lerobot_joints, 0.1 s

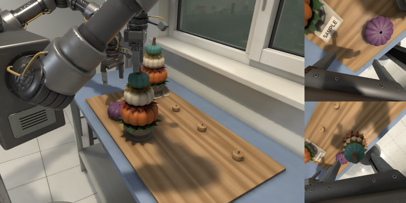R joints 144 32 -114 123 -71 42 51, 406 -218 317, 0 0 -100, -79 -61 0, 94. L joints 118 5 -119 99 -59 24 -74, 506 56 144, 0 -1 -100, -98 -22 0, 110. Torso joints 630. Base. Camera -135 -777 583, 65 59 -47, 68 -74 2
{"right_j1.pos": 144.1, "right_j2.pos": 31.8, "right_j3.pos": -113.6, "right_j4.pos": 123.3, "right_j5.pos": -70.7, "right_j6.pos": 41.6, "right_j7.pos": 51.3, "right_grip.pos": 85, "left_j1.pos": 117.9, "left_j2.pos": 4.7, "left_j3.pos": -119.2, "left_j4.pos": 99.1, "left_j5.pos": -59.1, "left_j6.pos": 23.5, "left_j7.pos": -73.8, "left_grip.pos": 100, "t1.pos": 629.7, "forward.pos": 0.0, "left.pos": 0.0, "turn_left.pos": 0.0}

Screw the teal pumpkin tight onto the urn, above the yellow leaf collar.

{"right_j1.pos": 152.7, "right_j2.pos": 33.0, "right_j3.pos": -117.4, "right_j4.pos": 121.5, "right_j5.pos": -72.1, "right_j6.pos": 48.7, "right_j7.pos": 45.7, "right_grip.pos": 85, "left_j1.pos": 118.0, "left_j2.pos": 4.6, "left_j3.pos": -119.1, "left_j4.pos": 99.1, "left_j5.pos": -59.1, "left_j6.pos": 23.6, "left_j7.pos": -73.7, "left_grip.pos": 100, "t1.pos": 629.0, "forward.pos": 0.0, "left.pos": 0.0, "turn_left.pos": 0.0}
